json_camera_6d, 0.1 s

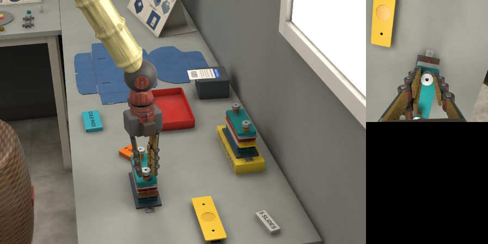R -101 124 1642, 2 86 51, -90 23 -36, 25. Base. Camera 1059, -1 -86 -51
{"arm": {"position": [-0.101, 0.124, 1.642], "rotation": [0.428, 0.456, -0.780, -0.903, 0.231, -0.361], "gripper": 0.025}, "base": [0.000, 0.000, 0.000]}

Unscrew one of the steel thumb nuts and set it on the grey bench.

{"arm": {"position": [-0.101, 0.123, 1.641], "rotation": [0.823, 0.277, -0.496, -0.568, 0.430, -0.701], "gripper": 0.019}, "base": [0.000, 0.000, 0.000]}
